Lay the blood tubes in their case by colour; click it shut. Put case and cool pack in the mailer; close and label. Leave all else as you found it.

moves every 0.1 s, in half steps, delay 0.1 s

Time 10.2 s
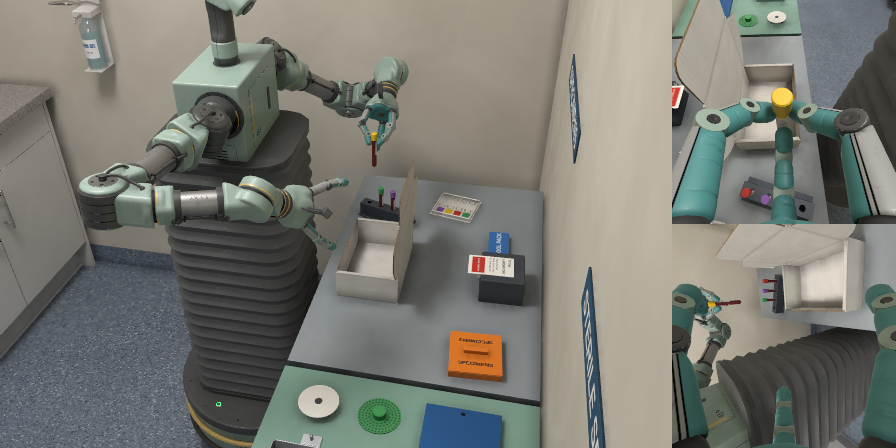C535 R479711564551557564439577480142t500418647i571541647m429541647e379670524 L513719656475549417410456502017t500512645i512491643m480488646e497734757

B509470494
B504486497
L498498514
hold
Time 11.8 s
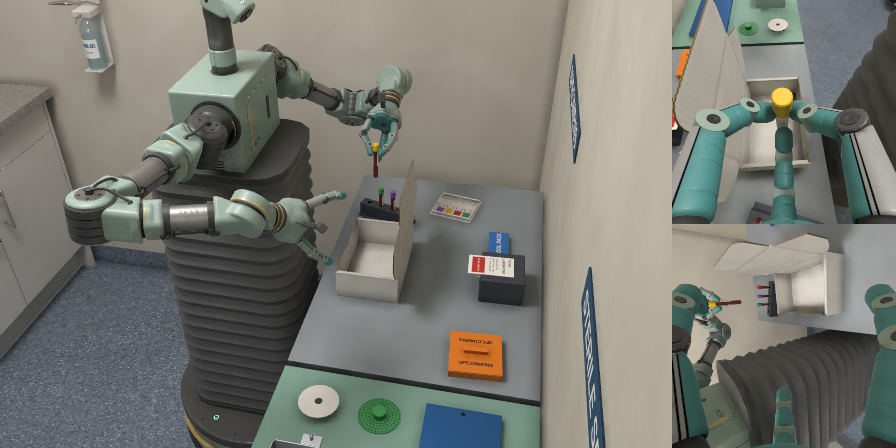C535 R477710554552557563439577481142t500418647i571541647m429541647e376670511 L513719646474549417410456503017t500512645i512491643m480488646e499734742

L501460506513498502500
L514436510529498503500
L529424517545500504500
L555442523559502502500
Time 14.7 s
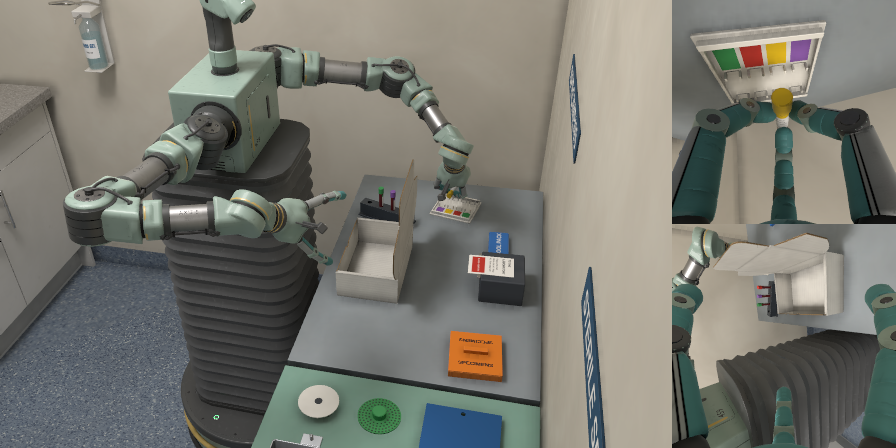C535 R477710554552557563439577481142t500418647i571541647m429541647e376670511 L571774683508586550400509500017t500512645i512491643m480488646e529692705

L493566507506502497500
L493560507506502497500
L495552507
L497536509
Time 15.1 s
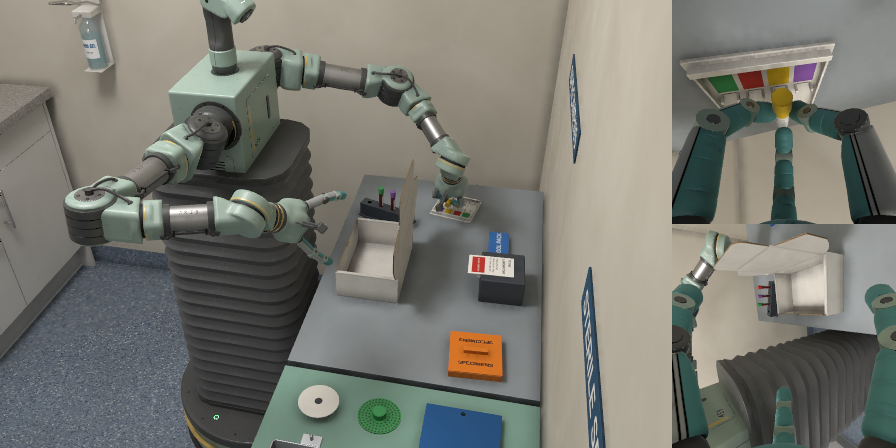C535 R477710554552557563439577481142t500418647i571541647m429541647e376670511 L570784684509585552401510502017t500512645i512491643m480488646e528698703

L499526508
L502516510
L502512510
hold
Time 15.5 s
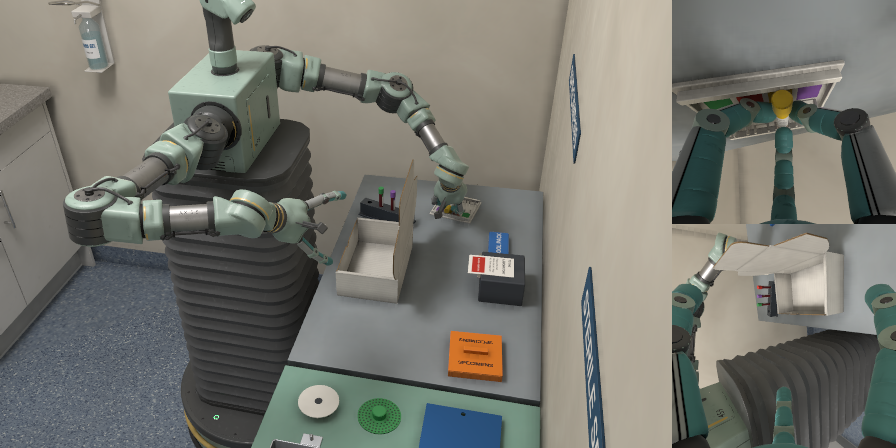C535 R477710554552557563439577481142t500418647i571541647m429541647e376670511 L570789685510584553401511502017t500512645i511491643m480488646e527702701

hold
hold
L501500508t500496498i497505498
L501496508t500499499i499502499
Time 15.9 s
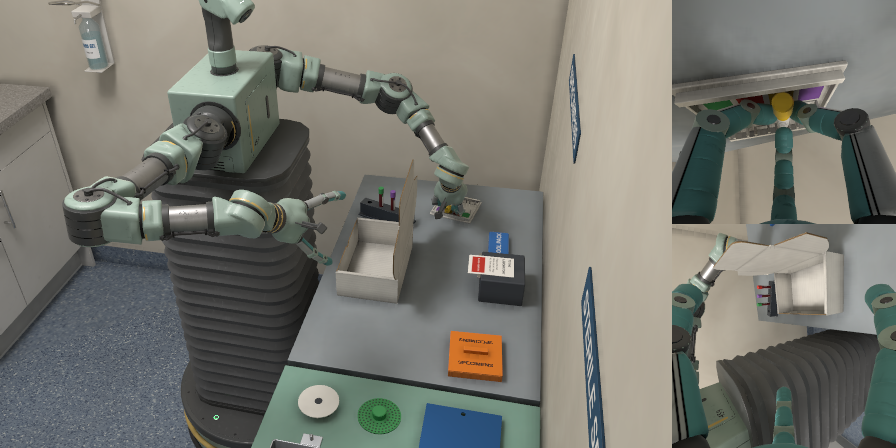C535 R477710554552557563439577481142t500418647i571541647m429541647e376670511 L570789685510584553401511502016t500512645i510491642m480488646e527703701

L501488508t500501500i501500500m499500500
L499478506t500502500i502499500m498499500
L498462500t500503500i503498500m496498500
L497452496i502499500m499499500
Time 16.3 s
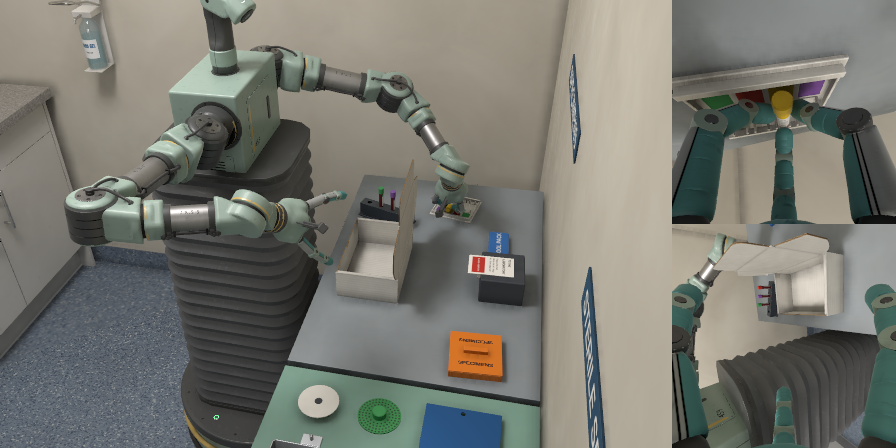C535 R478710554552557563439577481142t500418647i571541647m429541647e376670511 L571787686510584553401511502021t500515646i512489643m479488646e528701703

L497450494t500502500i502499500m502501500
L497452494t500506500i503500502
L497466496i504500503m502501500
Lt500505501i505500503
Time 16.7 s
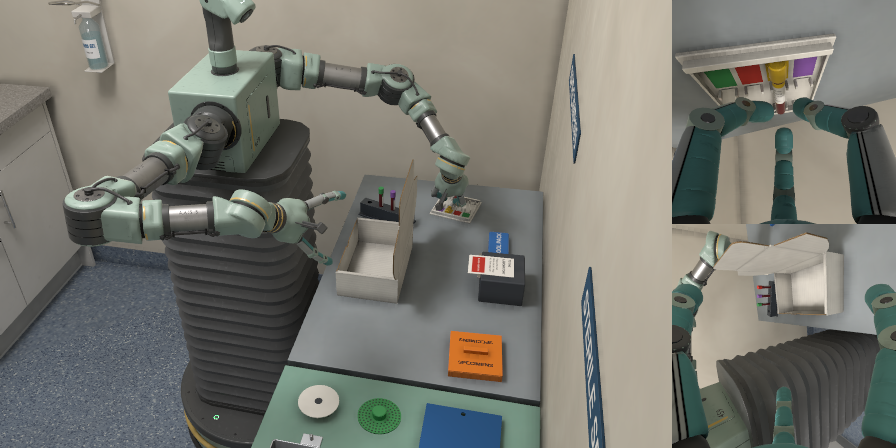C535 R477710554552557563439577481142t500418647i571541647m429541647e376670511 L571781685510584553401511502025t500519646i515489644m480488646e529697703

hold
Li503500501
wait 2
L499494506491500497500
L499492508479500496500
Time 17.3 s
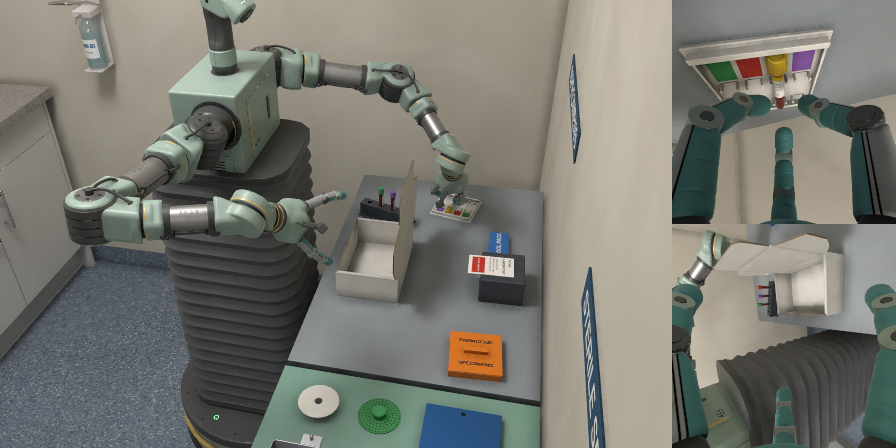C535 R477710554552557563439577481142t500418647i571541647m429541647e376670511 L571780685510584553401511502029t500523647i519489646m480489646e529695704

L501488518461496495500e489500599
L502486526446494495500
L498486535434492495500
L492488538428490496500
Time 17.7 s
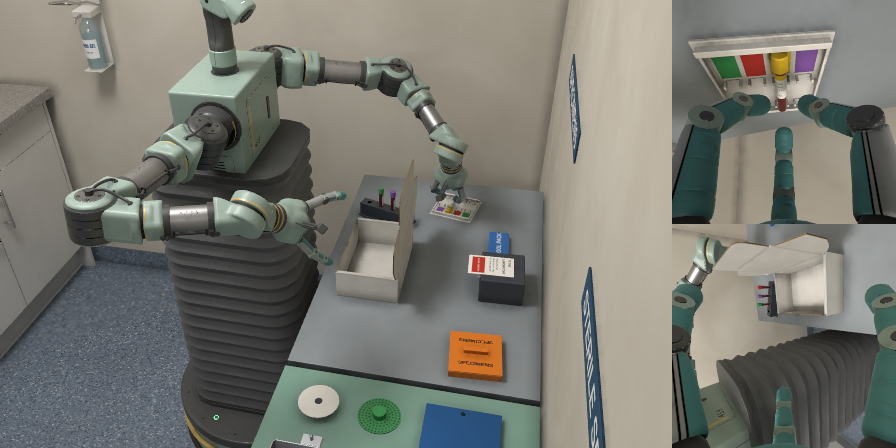C535 R477710554552557563439577481142t500418647i571541647m429541647e376670511 L571779686511591540401513499029t500523647i520489646m480489646e528694715

L482490538425488499500
L470492536425486501500
L455494534426484505500
L441494533426484507500
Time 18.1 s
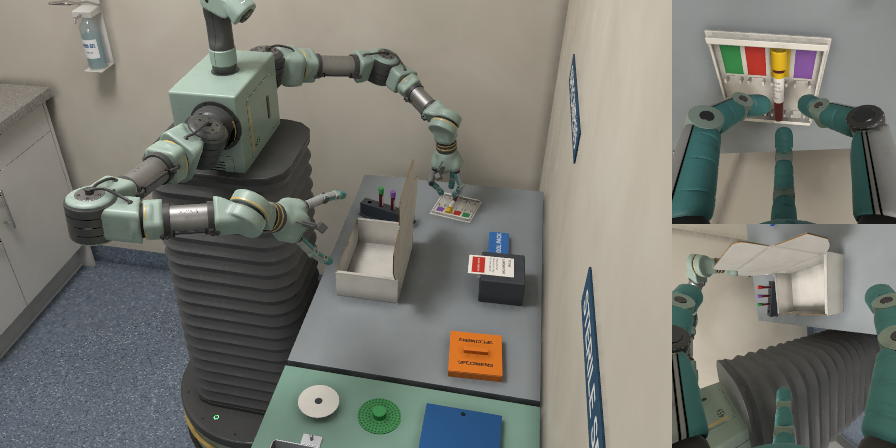C535 R477710554552557563439577481142t500418647i571541647m429541647e376670511 L569778690511599504401512489029t500523647i520489646m480489646e519698739

L424492530425484511500
L407490528425484515500
L390484523428484517500
L376476520430484520500
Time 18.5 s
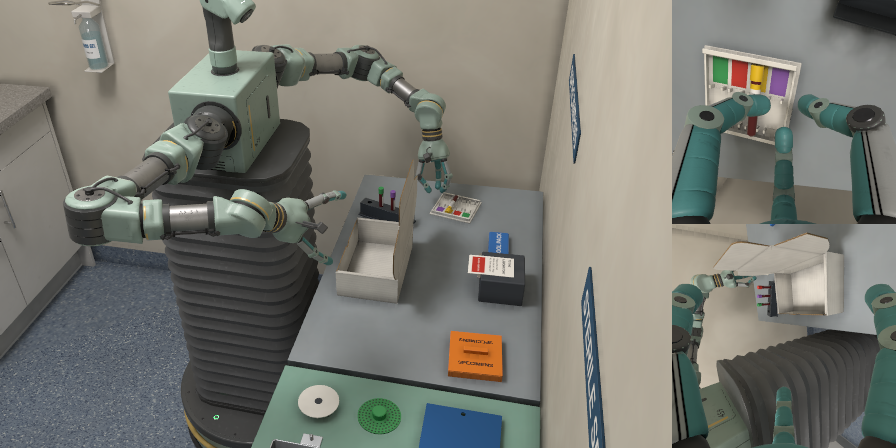C535 R477710554552557563439577481142t500418647i571541647m429541647e376670511 L559777693508594466403500478029t500523647i520489646m480489646e505702759

L365468516435484522500
L358460513437484523500
L359452508445484524500
L367450503452484525500
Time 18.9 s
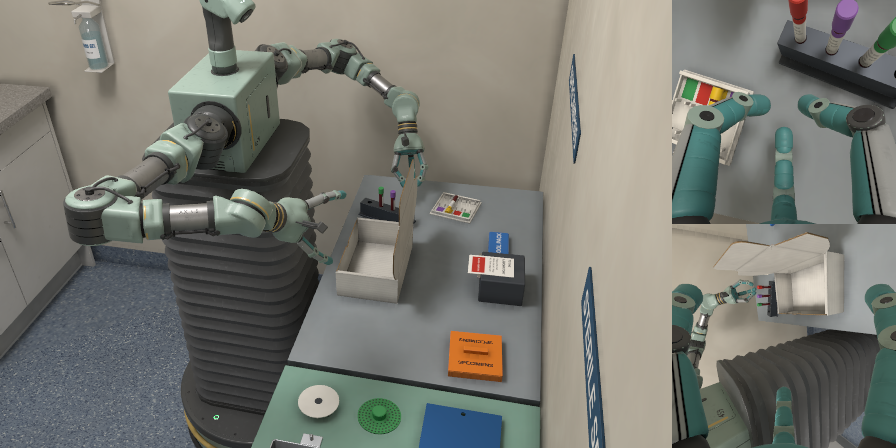C535 R477710554552557563439577481142t500418647i571541647m429541647e376670511 L539773695503577436406481473029t500523647i520489646m480489646e487702775

L392456499461484523500
L420468494471486521500
L452482494482490515500
hold
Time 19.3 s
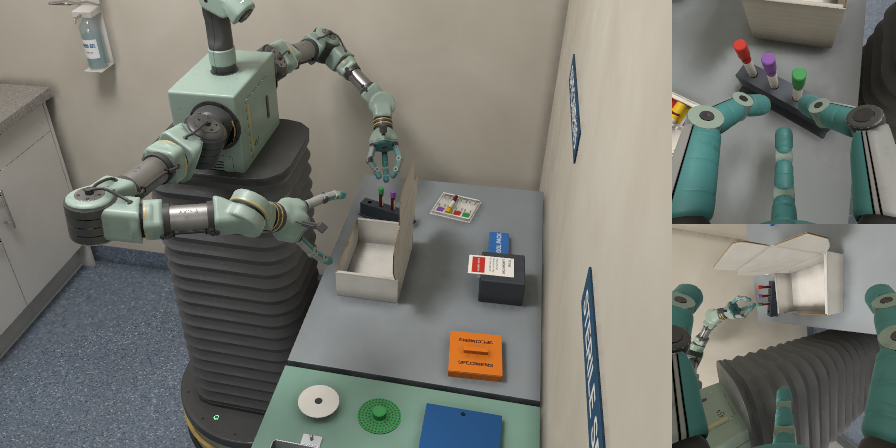C535 R477710554552557563439577481142t500418647i571541647m429541647e377670511 L521766694501561421411464471029t500523647i520489646m480489646e475696782

L489496498
hold
hold
hold
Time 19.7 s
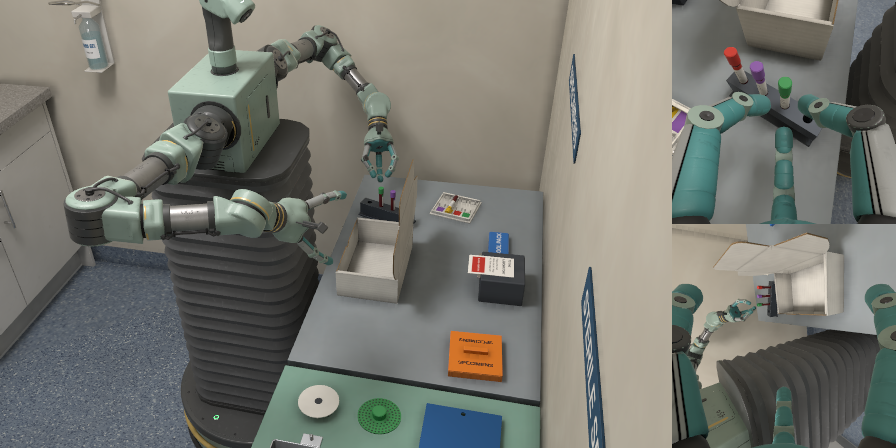C535 R477710554552557563439577481142t500418647i571541647m429541647e377670511 L518765694501558418414459471029t500523647i520489646m480489646e474695783

hold
hold
L498498498
hold
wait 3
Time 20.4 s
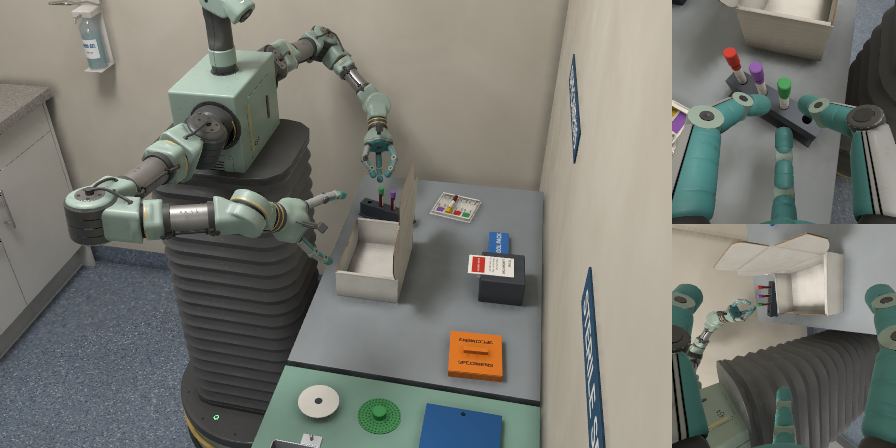C535 R477710554552557563439577481142t500418647i571541647m429541647e377670511 L518765694500558418414459471029t500523647i520489646m480489646e474695783

L498510488
L498526478
L498542464
L497550460
L497544462
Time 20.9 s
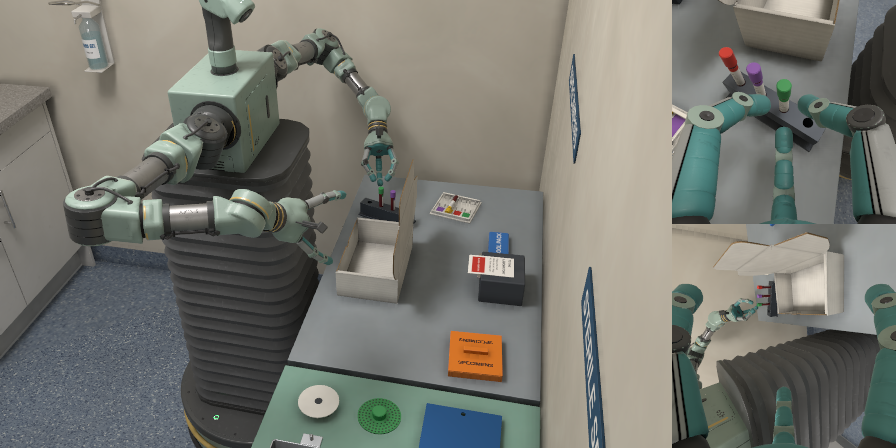C535 R477710554552557563439577481142t500418647i571541647m429541647e377670511 L518768691500558418413459471029t500523647i520489646m480489646e475698782

L496536468
L496528476
L497522480
L498514488
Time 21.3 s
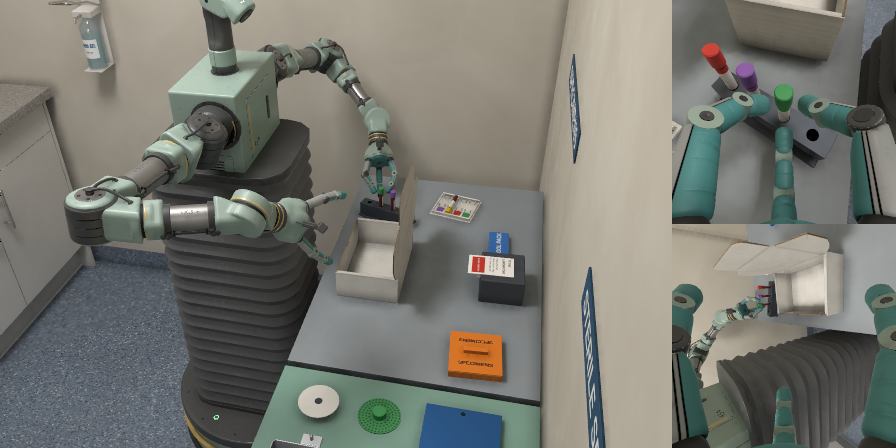C535 R477710554552557563439577481142t500418647i571541647m429541647e377670511 L518775685500558418414459471029t500523647i520489646m480489646e478704779

L499508492
hold
hold
hold
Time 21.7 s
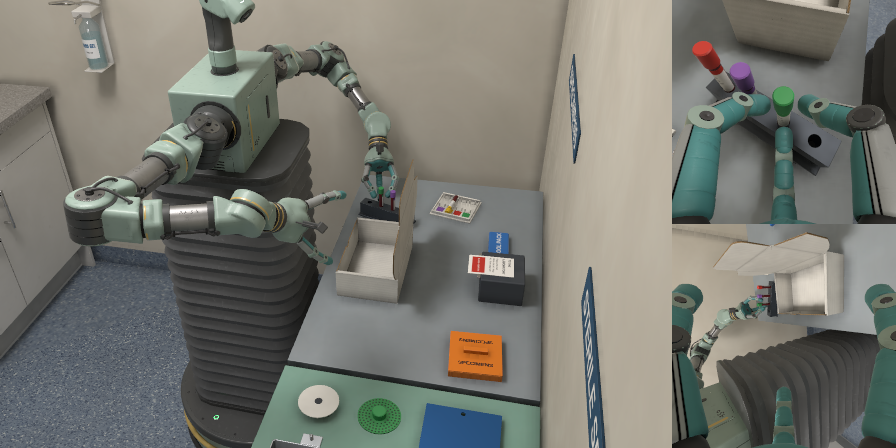C535 R477710554552557563439577481142t500418647i571541647m429541647e377670511 L518777684500558418414459471029t500523647i520489646m480489646e479706778

hold
Lt500494500i496502500
Lt500491498i492504496
Lt500490497
Lt500490496i492504496
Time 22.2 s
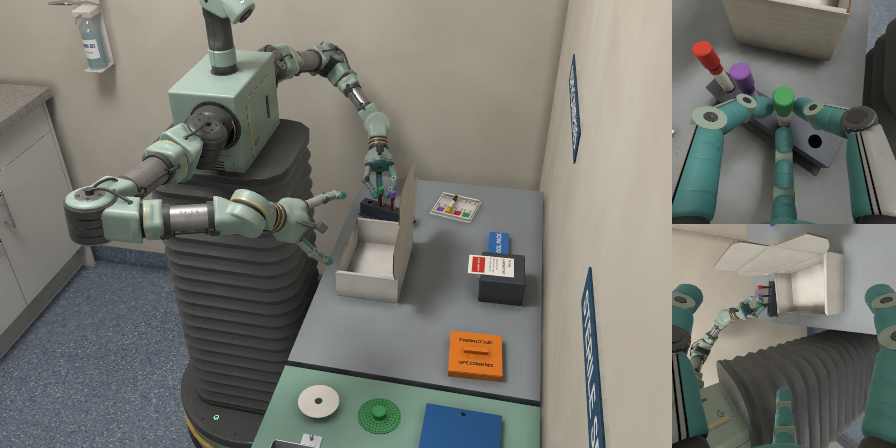C535 R477710554552557563439577481142t500418647i571541647m429541647e377670511 L518777684501558418414459471021t500516646i515491644m480489646e479706778

Lt500491497i493505496
hold
L498498502t500494498i494506496
Lt500494498
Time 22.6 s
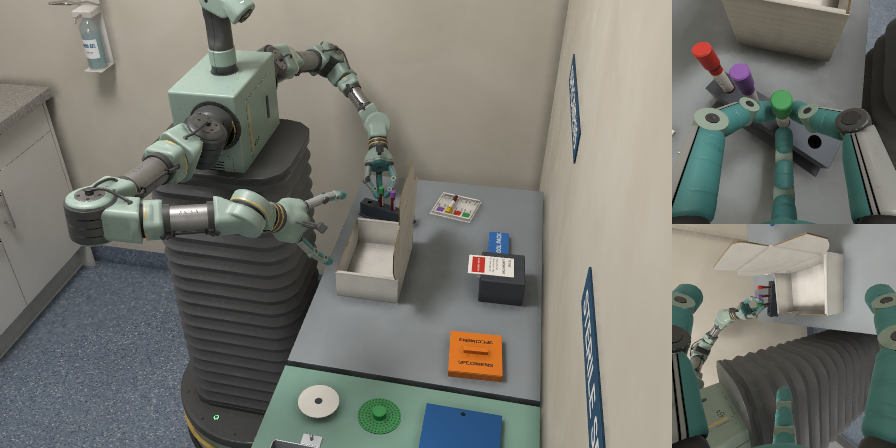C535 R477710554552557563439577481142t500418647i571541647m429541647e377670511 L518777683500558418414459471017t500512645i512491643m480489646e479706778

hold
hold
L498482502
L498462502
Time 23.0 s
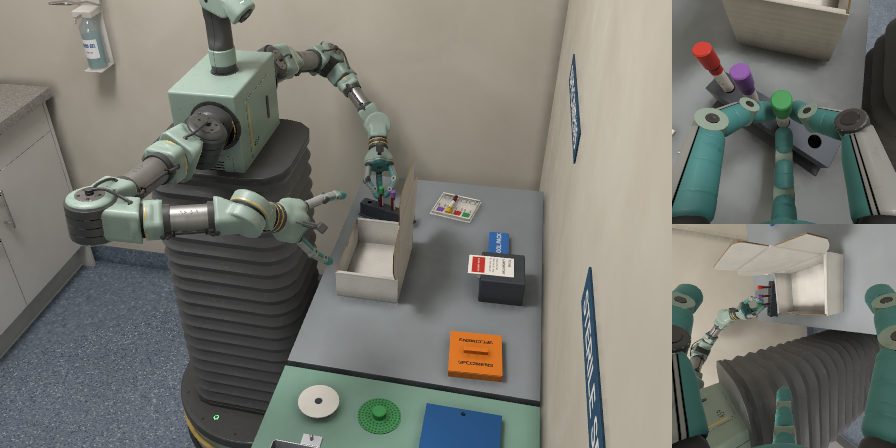C535 R477710554552557563439577481142t500418647i571541647m429541647e377670511 L518777684500558418414459471017t500512646i512491643m480489646e479706778

L498440500
L498424500498500500500
L499414506495504505500
L506416513493508509500
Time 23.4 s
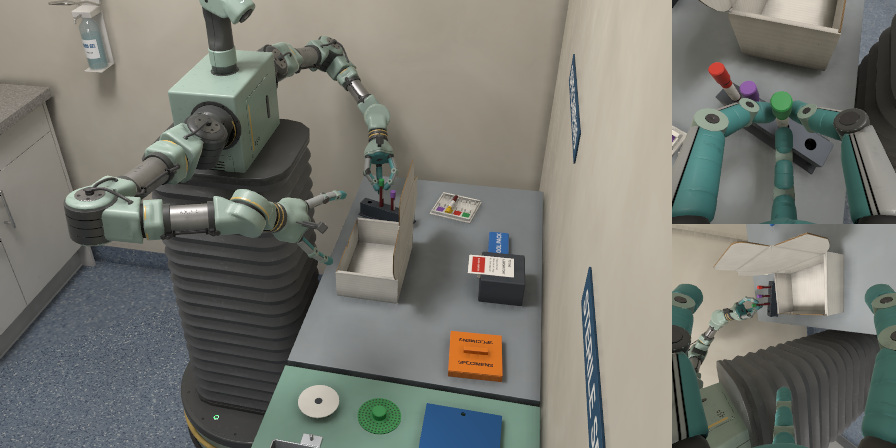C535 R477710554552557563439577481142t500418647i571541647m429541647e377670511 L518769684501558418414459471017t500512645i512491643m480489646e478702779

L533444529503514506500
L563480538518520499500
L595508534537522490500
L617524518551524481500e589514442
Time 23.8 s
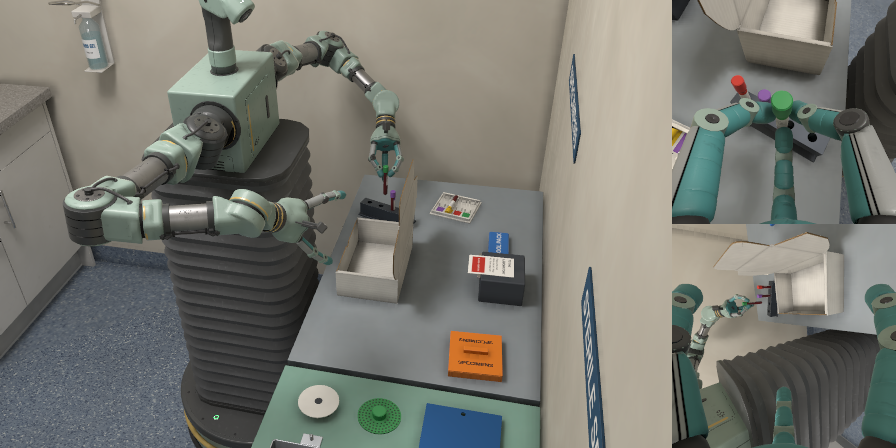C535 R477710554552557563439577481142t500418647i571541647m429541647e377670511 L523761688493560420412458476017t500512645i512491643m480489646e479698780

L630526500563522475500e608512422
L638522486568522472500
L638514476572520469500
L635510468574520469500
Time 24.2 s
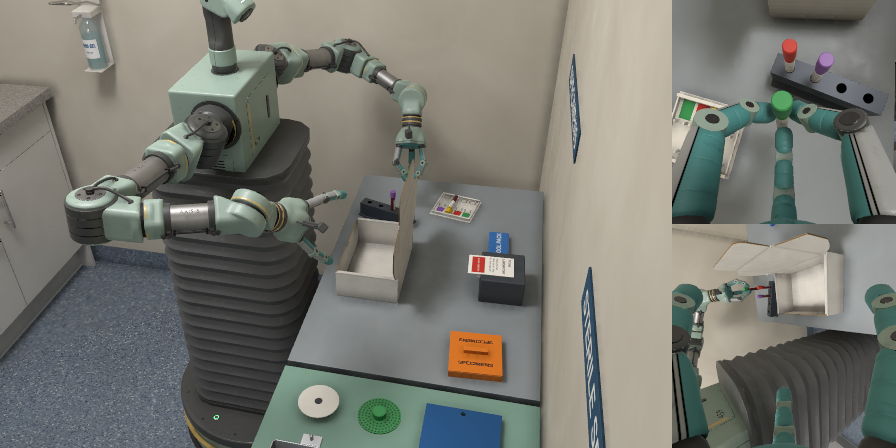C535 R478710554552558563439577480142t500418647i571541647m429541647e377670511 L545767689493585447405479478017t500512645i512491643m480489646e498701766

L627506462576520469500
L620506457576518470500
L610506454576518472500
L600506456577516474500
